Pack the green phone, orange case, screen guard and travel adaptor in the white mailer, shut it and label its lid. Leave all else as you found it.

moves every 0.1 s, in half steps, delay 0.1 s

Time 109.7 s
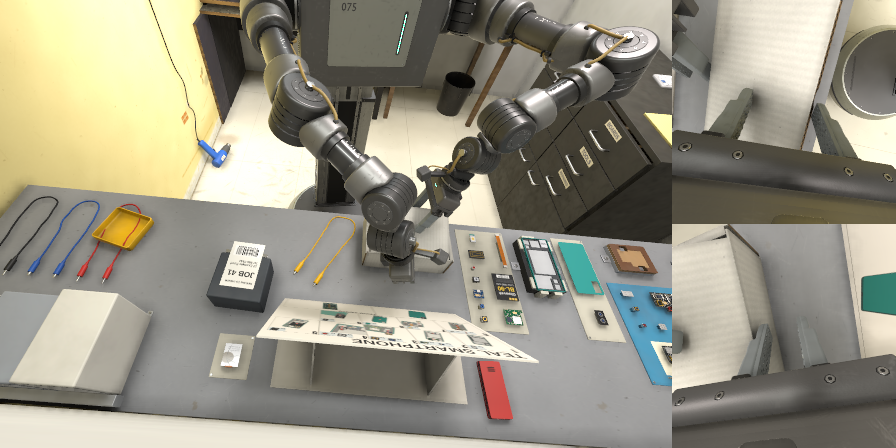C556 R559671328543590509491514401030e491590370 L564660360465593490508513599068e638570391

L500504506532500496500
L498508502532500496500
L498510502528500498500
L500510502522500498500
L500508502516500498500
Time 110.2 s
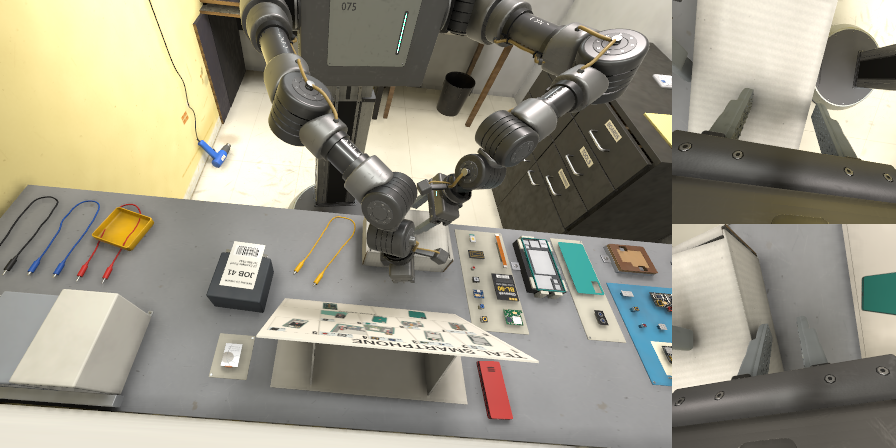C556 R559671328543590509491514401030e491590370 L563661361466593514508488599067e631571387

L500508502
hold
L500504502502502500500
hold
hold
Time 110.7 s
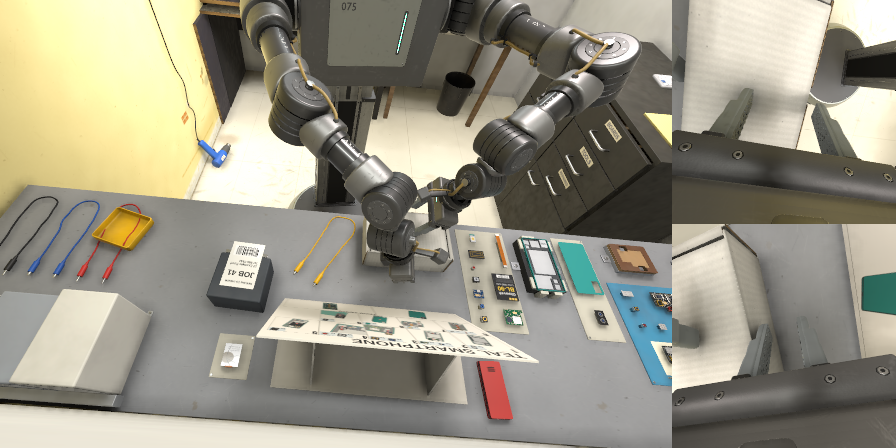C556 R559670329543590509491514401030e491590370 L564662361467593519508483598067e629571387

R498488486 L500484502
R496472476 L500464502
R498448480 L500452502
R500432490 L500456502
R500436496 L500472502
